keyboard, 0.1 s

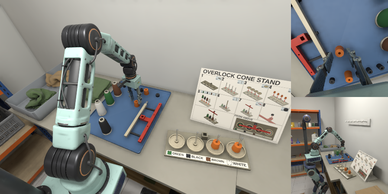R -140 695 725, 0 100 0, -83 0 56, 49. Base. Camera 757, -8 68 73, 99 11 0

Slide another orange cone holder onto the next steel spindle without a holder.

> f5
